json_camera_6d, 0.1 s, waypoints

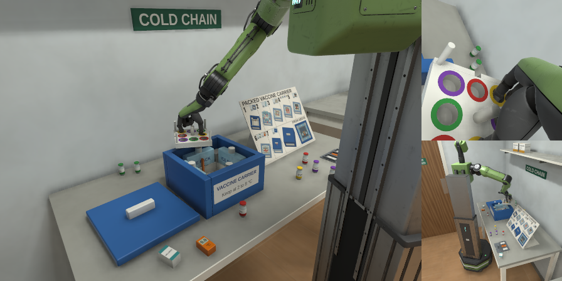R -77 -29 1000, 6 85 52, -97 -9 25, 37, tips 16 8 125, 16 76 125, 6 45 62, -10 43 56. Base. Camera 548, -4 -92 -39
{"arm": {"position": [-0.077, -0.029, 1.000], "rotation": [-0.254, 0.515, -0.819, -0.966, -0.087, 0.245], "gripper": 0.037, "thumb": [0.016, 0.008, 0.125], "index": [0.016, 0.076, 0.125], "middle": [0.006, 0.045, 0.062], "ring": [-0.010, 0.043, 0.056]}, "base": [0.000, 0.000, 0.000]}

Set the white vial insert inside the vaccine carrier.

{"arm": {"position": [-0.047, -0.019, 0.981], "rotation": [-0.471, 0.488, -0.735, -0.877, -0.171, 0.448], "gripper": 0.023, "thumb": [0.017, 0.028, 0.123], "index": [0.018, 0.055, 0.121], "middle": [0.006, 0.045, 0.062], "ring": [-0.010, 0.043, 0.056]}, "base": [0.000, 0.000, 0.001]}
